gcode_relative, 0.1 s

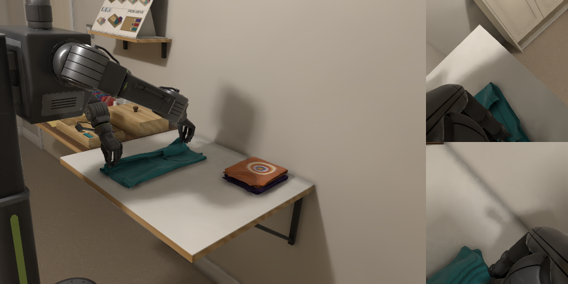R 623 30 842, -9 0 -100, 99 8 -8, 0, tips 13 35 105, 18 44 106, 4 42 106, -11 38 102, -24 40 92. L 269 40 822, 0 0 -100, -2 100 0, 0, tips 12 -32 105, 18 -43 106, 3 -40 106, -10 -38 103, -23 -40 92. Base. Camera -352 -1037 1385, 69 63 -35, 69 -72 7

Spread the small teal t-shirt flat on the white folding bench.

T1 G91 G1 X-0.3 Y-2.0 Z-6.0
T2 G91 G1 X0.1 Y-1.5 Z-3.4
